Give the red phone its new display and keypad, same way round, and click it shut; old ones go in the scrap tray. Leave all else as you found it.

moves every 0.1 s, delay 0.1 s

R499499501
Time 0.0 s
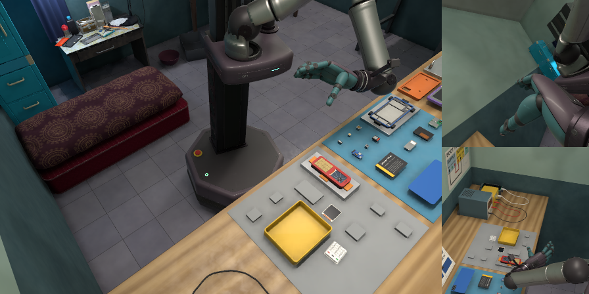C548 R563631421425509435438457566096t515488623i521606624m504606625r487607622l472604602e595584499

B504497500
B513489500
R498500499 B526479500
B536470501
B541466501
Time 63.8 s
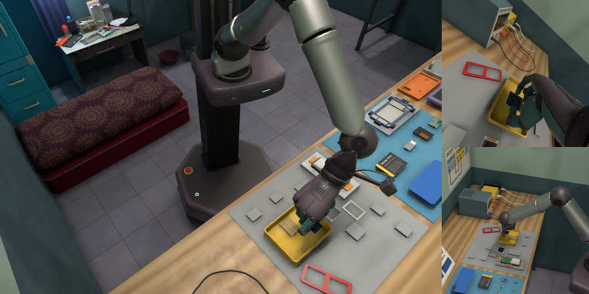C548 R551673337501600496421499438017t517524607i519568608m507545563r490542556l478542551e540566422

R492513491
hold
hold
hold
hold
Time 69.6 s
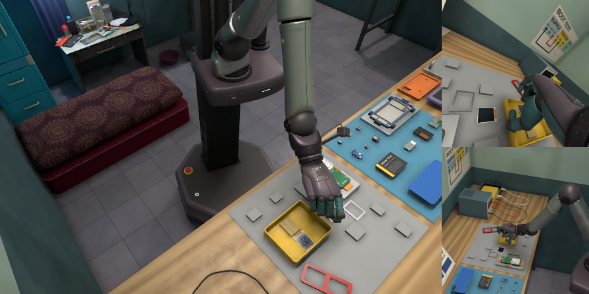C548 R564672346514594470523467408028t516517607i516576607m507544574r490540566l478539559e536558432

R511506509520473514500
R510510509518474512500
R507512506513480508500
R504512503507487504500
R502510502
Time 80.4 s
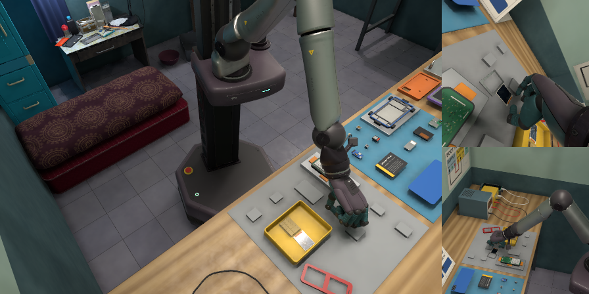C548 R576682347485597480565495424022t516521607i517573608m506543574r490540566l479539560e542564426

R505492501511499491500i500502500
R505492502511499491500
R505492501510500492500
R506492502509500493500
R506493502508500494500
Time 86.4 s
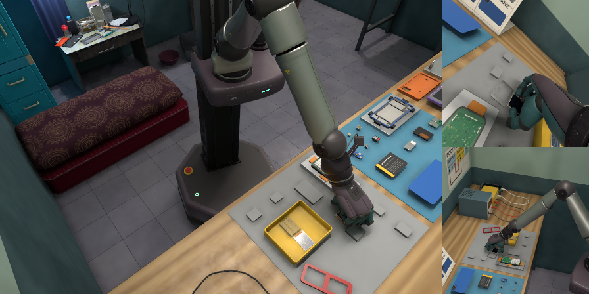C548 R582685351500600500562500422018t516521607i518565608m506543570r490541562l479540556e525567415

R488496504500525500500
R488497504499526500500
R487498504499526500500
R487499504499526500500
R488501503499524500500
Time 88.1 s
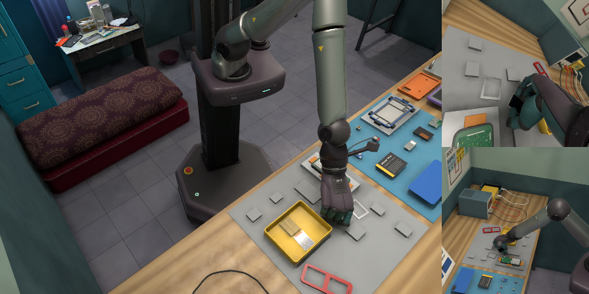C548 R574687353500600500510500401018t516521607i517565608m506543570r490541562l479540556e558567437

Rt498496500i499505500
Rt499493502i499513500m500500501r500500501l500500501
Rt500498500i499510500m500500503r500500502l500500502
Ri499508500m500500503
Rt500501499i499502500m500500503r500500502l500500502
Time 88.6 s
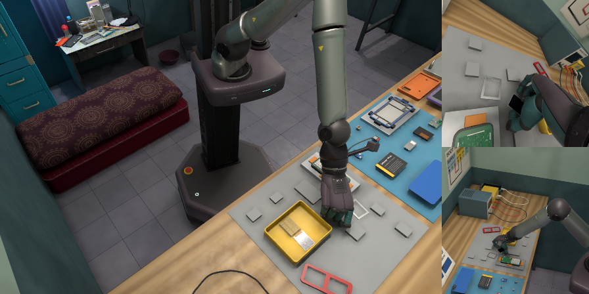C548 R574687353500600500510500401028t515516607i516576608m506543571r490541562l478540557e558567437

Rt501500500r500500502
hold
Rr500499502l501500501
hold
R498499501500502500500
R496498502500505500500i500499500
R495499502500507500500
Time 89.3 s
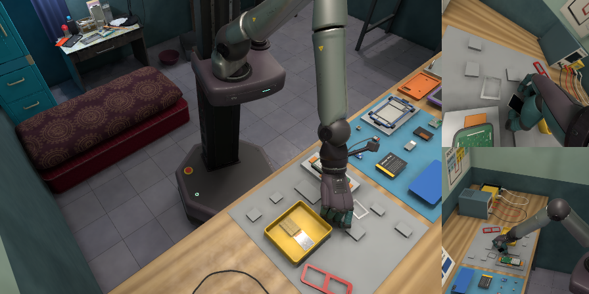C548 R573687354500600500508500400028t516517607i516577608m506543574r491540566l479539559e559568437

R494500503500509500500
R494501502500508500500
hold
Ri500501500
R498500501t499500499
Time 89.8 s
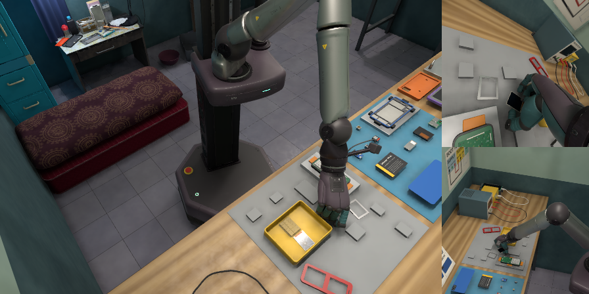C548 R572687354500600500500500400028t517517607i516576607m506543574r491540566l479539559e562569440

hold
hold
Rt500505500i500495501
Rt501505500
hold
Ri501495500
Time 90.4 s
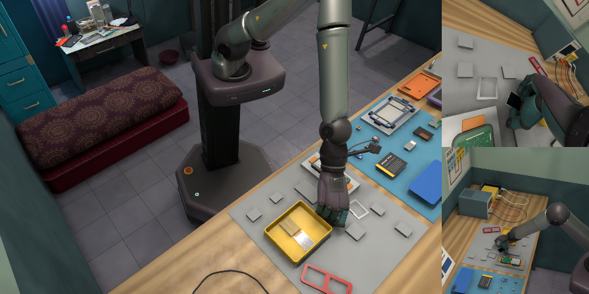C548 R572687354500600500499500400022t517522606i516573608m506543574r491540566l479539559e562569440

Rt500501500i501495500
Rt500499500i501495500
Rt499496500i500495500
Ri500495500
Ri501495500
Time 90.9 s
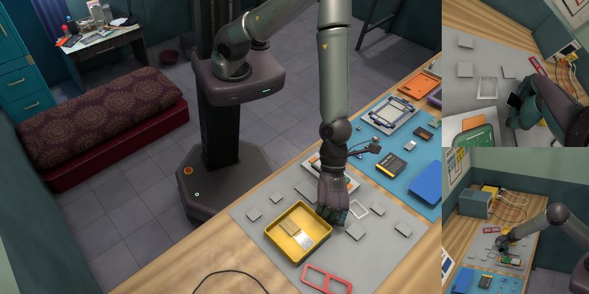C548 R572687354500600500499500400020t516520606i517566608m506543574r491540566l479539559e563569440

Rt500499500i501495500
Ri500495500
Rt501501500i499500500
Rt501507498i501495497m500500499r499501498l500500499
Rt501514496i502490494m500500497r500500497l500500497
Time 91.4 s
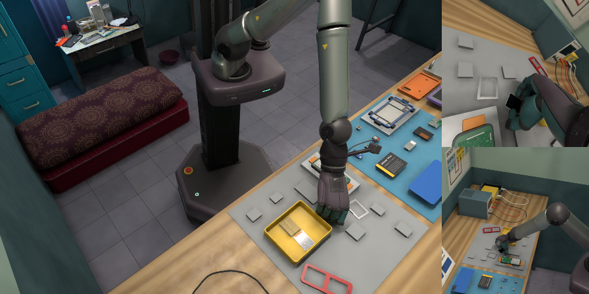C548 R572687354500600500499500400020t517519607i518564608m506543574r490540566l479539559e562569440

Rt501517495i503485492
Rt500515495i503483491m500500497r500500497
Rm500500497r500500497l501500498
Rm500500497l501501498
Rm500500497r500500497l501501498
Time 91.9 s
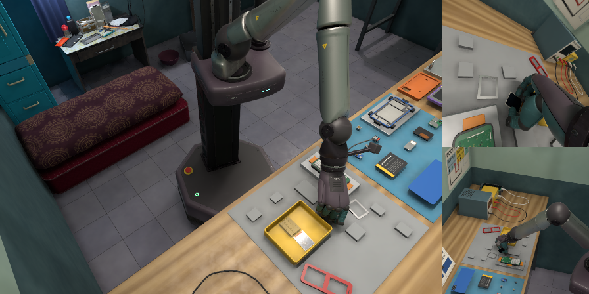C548 R572687354500600500499500400018t517522608i517565608m506544569r490540561l479540555e562569440

Rm500500497l500500498
Rm500500497r500500497l500500498
hold
Rt499514493m500501497r500501498l500501498
hold
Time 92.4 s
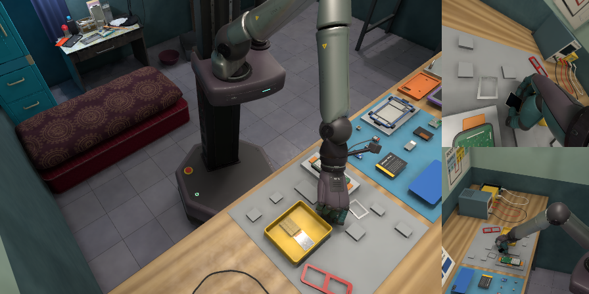C548 R572687354500600501499501400018t518522608i517565608m506544565r491540558l479540553e562569440

hold
Rm500501499r499501499l500501499
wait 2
R499496500t498514493r500502499
R499491500499501500500
R500482502498504499500
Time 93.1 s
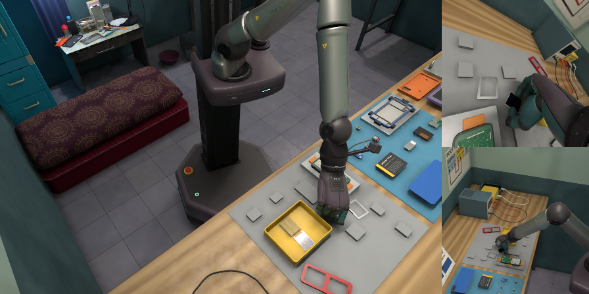C548 R572686354500600500499500400019t517522608i517565608m506545562r490542556l478542551e562569440

R500476504496508498500
R501473509493513496500
R502474512491517494500
R504477516490519492500
R505480519491521491500
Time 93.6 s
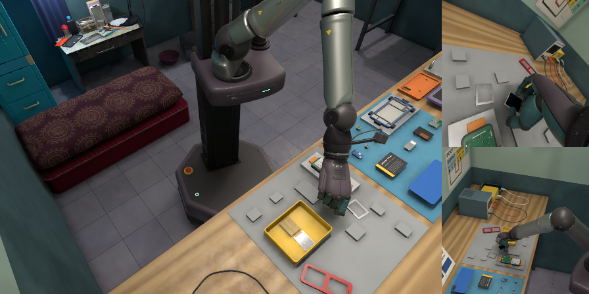C548 R573677357505600491482492402019t517522608i517565609m506545562r490543556l478542551e569569455

R506485521493523492500
R506489523497524493500e524520546
R508493524500524495500e520519538
R508496524504524497500e515516530
R509498524508523500500e513516521
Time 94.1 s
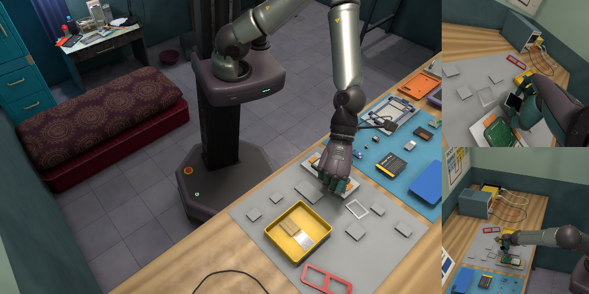C548 R576673365510598485452491413019t517522608i517565609m506545562r490543556l478542551e578575472

R509499524510522502500
R510502525512521504500
R510505525512520505500
R508510522510516505500
R506514517507512504500
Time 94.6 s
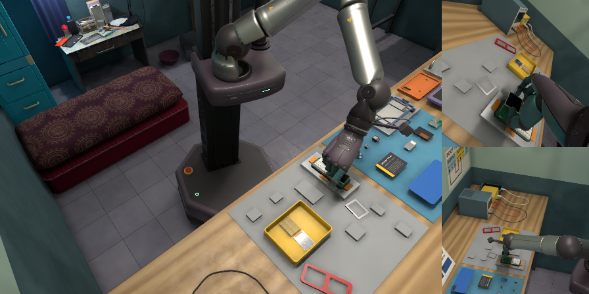C548 R579674375503600497429500429019t517522608i517565609m506545562r490543556l478542551e582581476

R503515511504508502500
R501514506502504501500t497514493
hold
hold
hold
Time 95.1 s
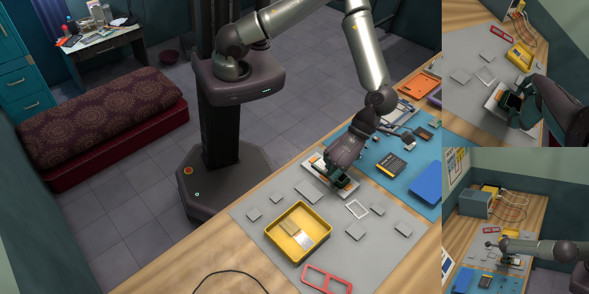C548 R580679378500600500425501434018t515522608i517566609m506545562r490543556l478542551e584585475

hold
hold
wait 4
R499501500498504499500
R500502500496508498500
hold
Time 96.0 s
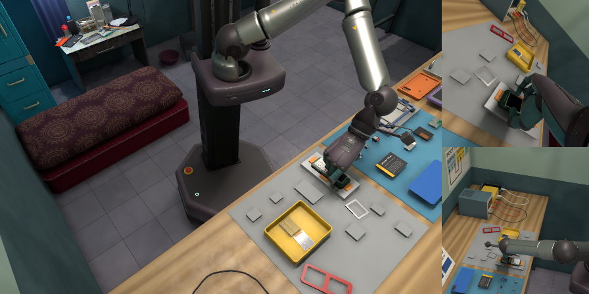C548 R580679378501600500424500435018t515522608i517566609m506545562r490543556l478542551e585586475

hold
R500500500499502499500
hold
hold
hold
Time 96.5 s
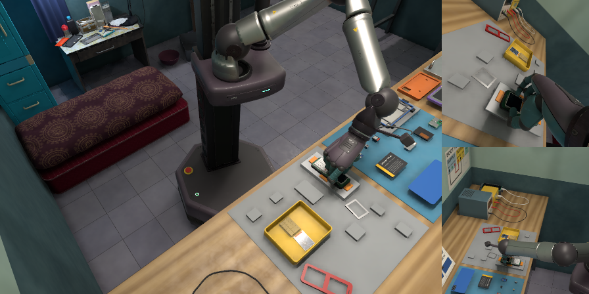C548 R581680378502600497420500440018t515522608i517566609m506545562r490543556l478542551e585587476

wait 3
R498500501
hold
R498501501
R499501501
R499502501
R499502501
R499502501
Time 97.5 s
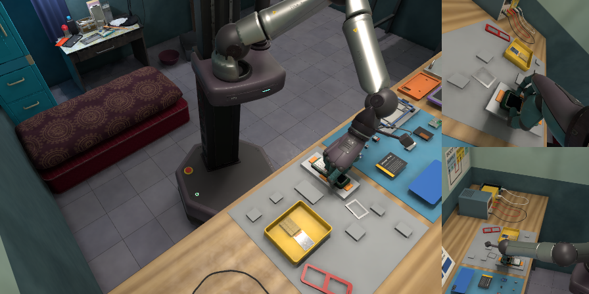C548 R581680378502600497420500440018t515522608i517566609m506545562r490543556l478542551e585588476

R499502501
Ri503483491
R499502501500501500500
R499500501
R499499501
hold
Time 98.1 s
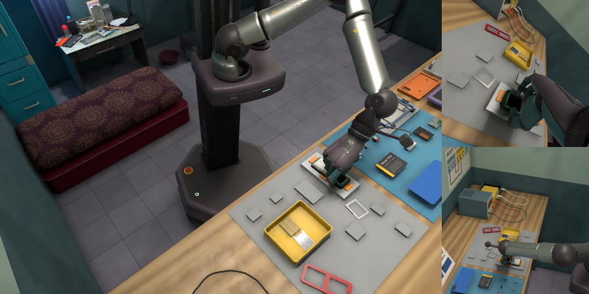C548 R581681378502600497420500440018t515522608i517566609m506545562r490543556l478542551e586588476

hold
Rt500510494i503487494
Rt500504498i501495498
Rt500499500i500501500
Rt499496500i499503500
Rt499494501i499505500
Rt499494499i498510499m500499505r500498504l500498504
Rt500498499i499507499m500498507r500499504l500499503
Rt502500498m500499508r500498507l501498506
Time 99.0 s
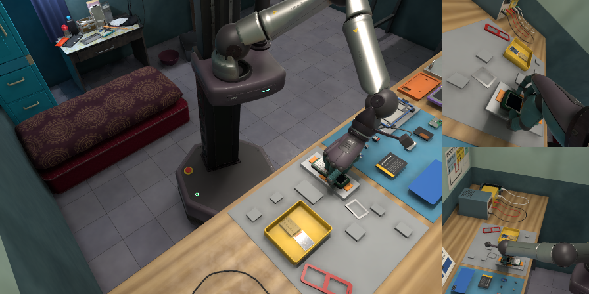C548 R581681378502600497420500440026t514517609i517571609m506545563r490542557l478541552e586588476

Rt502502499m500500506l500500503
Rm500500505r500500504l500500503
Rr500500502l500500502
Rr500500502
hold
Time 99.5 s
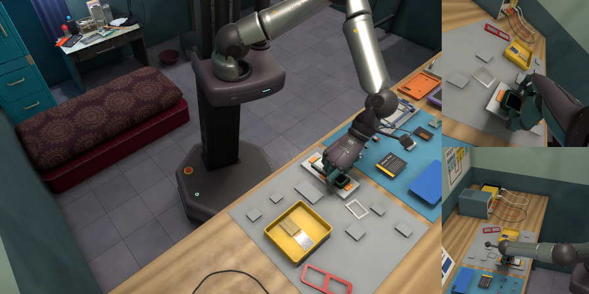C548 R581681378502600497420500440026t516518607i516576608m506544574r490541564l478540558e586588476

Rr500499502l500500501
hold
R499498500t500497500i500503499l500499501
R499493500
R499487499499500499500i500502500
R501481494496501497500l501500500
R503479487492502494500
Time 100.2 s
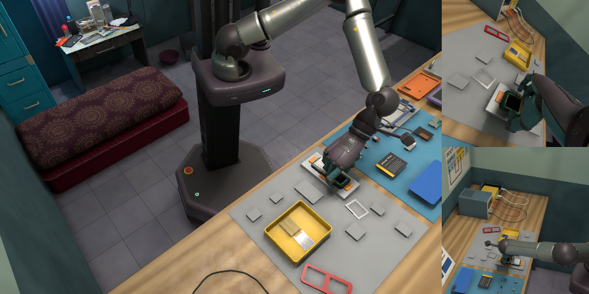C548 R581678377503600496420500441030t516516607i516578608m506544574r490540566l478539560e585586476

R507482476489505492500
R511488467490506492500
R512494462497507497500
R512498463506506503500
R510504467512506507500
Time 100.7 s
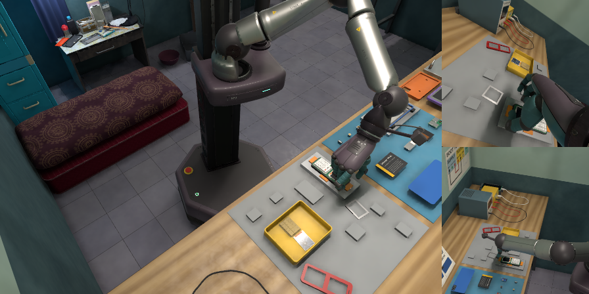C548 R585673367509599486416500446030t516516607i516578608m506544574r490540566l479539559e585588473

R508509472513504508500
R505513482510503506500
R502514490
R501511497
hold
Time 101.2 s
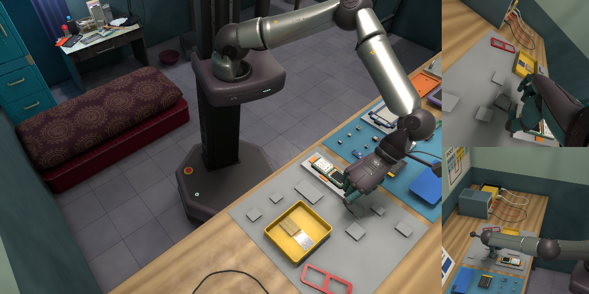C548 R588678358500600500413500450030t516516607i516578608m506544574r490540566l479539559e587597455

hold
hold
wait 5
R501504496
R503510492
R504516491
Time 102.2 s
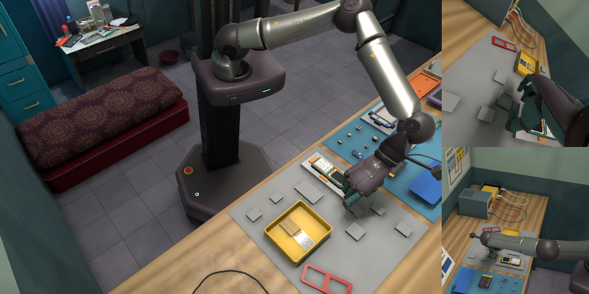C548 R588679358500600500413500450030t516516607i516578608m506544574r490540566l479539559e587597455

R503520493
R502518496500499500500
R500514499
R499508500
R499504500500500500500
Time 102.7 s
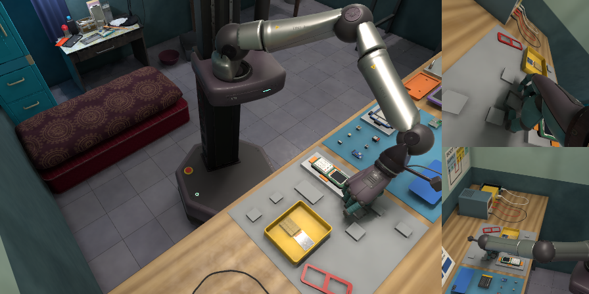C548 R589686355500600500414500450030t516516607i516578608m506544574r490540566l479539559e588602451

hold
hold
hold
Rt500505500i500495500
hold
Ri501495500
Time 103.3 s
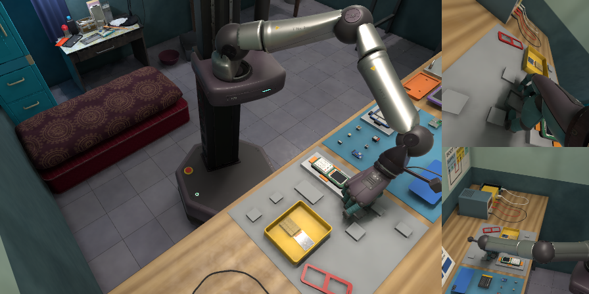C548 R589687355500600500413500450027t516518607i516576608m506544574r490540566l479539559e588603451

Rt501503500i501495500
R499499501i501495500
Rt500502499i500495500
Rt500501499i500497499r500501499
Rt500502498i500497498m500500498r500501498l500500499
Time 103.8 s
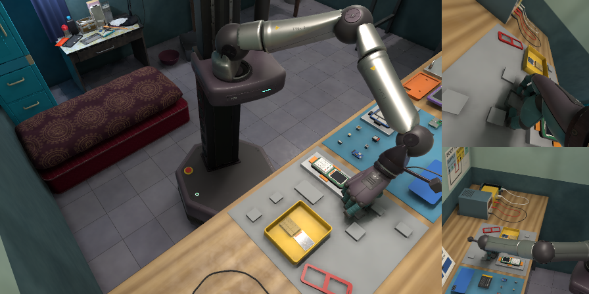C548 R589687355500600500413500450022t516520607i517571608m506544574r490540566l479539559e588603451

Rt500505499i501494498m500500497r500500497l500500498
Rt500506498r500500497
Ri501493498m500500497r500500497l500500498
hold
Rt500507498i501491497m500500498r500501498l500501498
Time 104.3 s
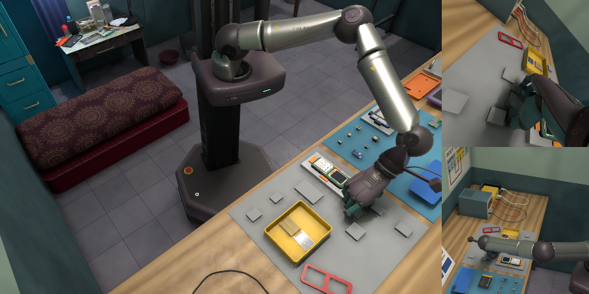C548 R589687355500600500413500450022t517521607i517571608m506544570r490540562l479539557e588603451

hold
Rt500509497i502490496m500500498r500501498l500501498
hold
R499495501t500510497i502489496
R499489501
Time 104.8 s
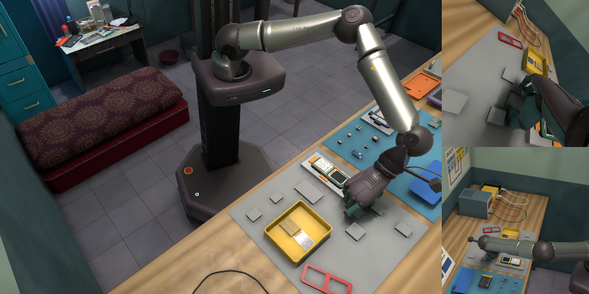C548 R589687355500600500413500450021t517521607i517571608m507544568r490541560l478540554e588603451

R498481503498499498500t501512496i502488495m500501498r499501499l500500499
R497474506495498496500
R494469513490497493500t501513496i502487495r500501498l500501498
R490468523487495492500e498470551
R486474537490493494500t501514495i502486494m500500499e496469557
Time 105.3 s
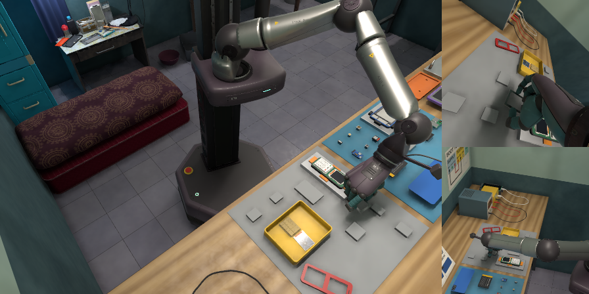C548 R589679357505600494415501448022t517521607i517571608m507545566r490542558l478541553e587597456

R482482547496492499500e492471555
R482492548504492504500t500516494i502485493m500500498r499500499e491476539
R483500543510493508500
R487508532511495508500t501517494i503483493r500500498l500500499
R491514523508497506500
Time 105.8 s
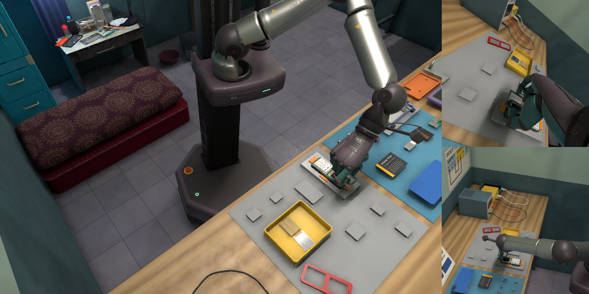C548 R582674375503600496421500439022t516521607i517571608m507545564r490542557l478541552e584585475

R494515514505498504500
R497514508
hold
hold
hold
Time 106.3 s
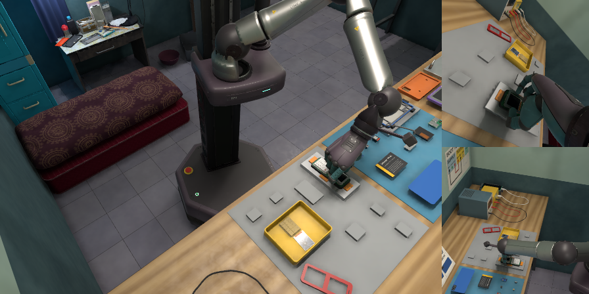C548 R581679378500600500422500438022t516521608i518570608m507545564r490542556l478541551e585587475

hold
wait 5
R498502500497501498500
R498504501494501497500
R498505501494501497500
R499504501
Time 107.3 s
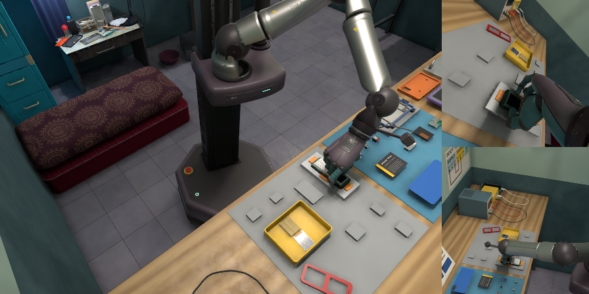C548 R581680378502600496421499438022t516521608i518570608m507545564r490542556l478541551e585587477

R499504500
R498503500
R498503500
R498503500
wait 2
R498502500
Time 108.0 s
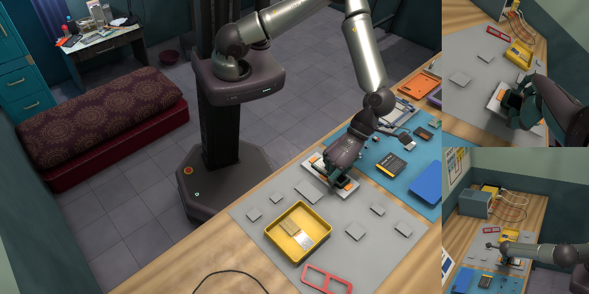C548 R581681378503600494421499438022t516521607i518570608m507545564r490542556l478541551e586588477

R498501500
R498500500
hold
hold
R499499500
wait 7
Rt502516494i502484492m500500499r500501500
Rt501508498i501492497
Rt500499500i500500501m500500501r500499500
Rt500497500i500502500m500500501r500499500
Rt498496500i500505500
Rt499495500i499509499m500499503r500499502l500500501
Rt500498500i499506499m500499506r500499504l501497503
Rm500500506l501498505
